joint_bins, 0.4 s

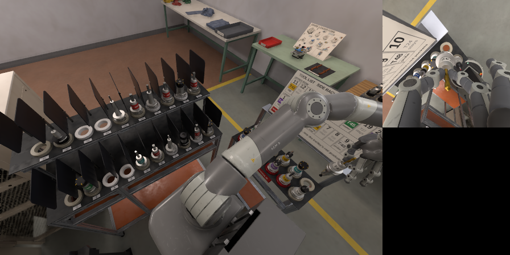R joints 89 66 -60 57 -98 -96 -54, -232 -657 1179, 0 0 -100, -59 81 0, 3, tips 0 -14 175, 30 94 177, 0 12 177, -30 96 176. Torso joints 978. Base. Head -40 52. Camera -3 106 1841, 47 -40 -79, -64 -77 0

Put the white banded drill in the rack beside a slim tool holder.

103 99 111 178 118 132 99 0 128 128 128 128 128 128 128 128 128 128 128 128 128 128 128 128 128 128
